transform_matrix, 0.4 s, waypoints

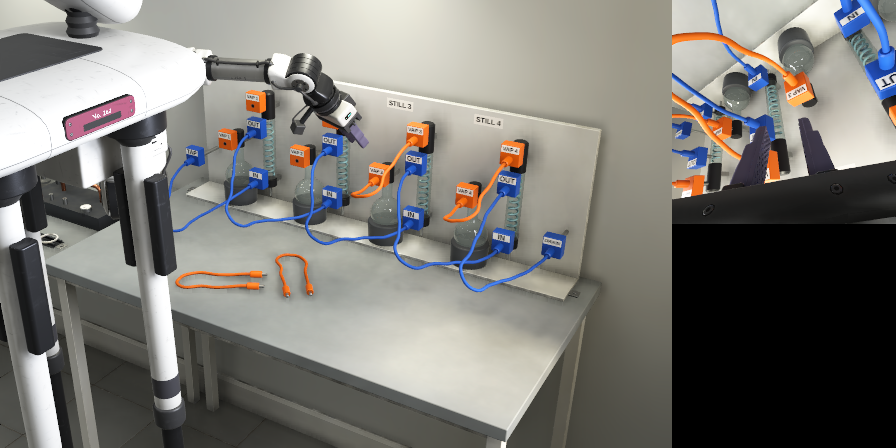R 765 -181 317, 57 -25 -78, 40 91 0, 32. Base. Camera -814 -1066 999, 77 46 -44, 51 -86 1
matrix: -0.713 0.404 0.573 0.765 0.314 0.915 -0.255 -0.181 -0.627 -0.002 -0.779 0.317; gripper: 0.032
base: 0.000 0.000 0.000

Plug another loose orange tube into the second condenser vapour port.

matrix: -0.599 0.663 0.449 0.703 0.530 0.749 -0.398 -0.160 -0.600 0.000 -0.800 0.339
